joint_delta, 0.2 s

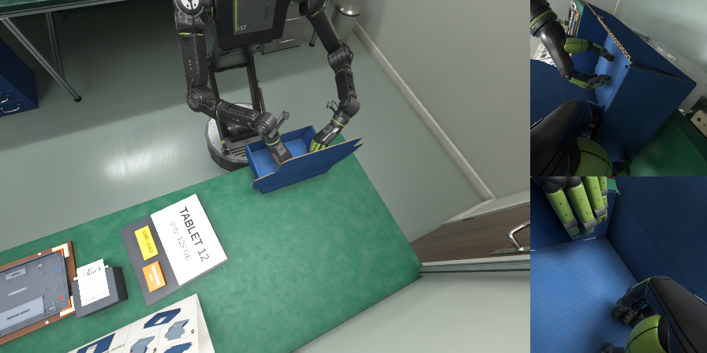R joints 40 11 -43 83 26 -72 16, 553 -30 818, -4 -1 -100, 90 44 -4, 31, tips 15 24 125, 21 70 125, 4 70 125, -12 71 122, -28 72 109. L joints 38 32 -38 82 71 -58 -79, 576 156 834, 50 0 -87, -1 100 -1, 34, tips 16 -37 123, 21 -87 126, 4 -85 126, -13 -81 122, -28 -90 109. Torso joints 430. Base. Camera 918 -349 1740, -32 23 -92, 37 92 10

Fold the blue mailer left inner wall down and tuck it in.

R498496494479499500497507t500500499i500513502m500501501r500500500l500500500 L502499500495500499499472t504468482i499524497m500512497r500502500l500501500 B500500500
